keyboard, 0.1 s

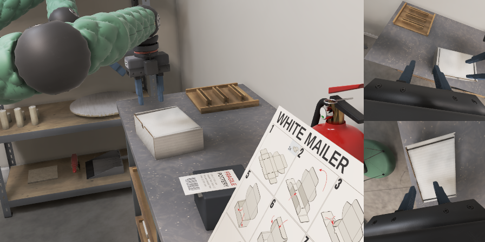R -113 394 1224, 0 100 0, 94 0 33, 45. L -210 343 1371, 63 74 22, 33 0 -94, 46. Base. Camera 1331, -3 36 93, 100 7 0

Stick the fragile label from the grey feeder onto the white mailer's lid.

R> d2 s20 i1 l2 L> a1 f1 w1 x40 B 0 0 -0.1
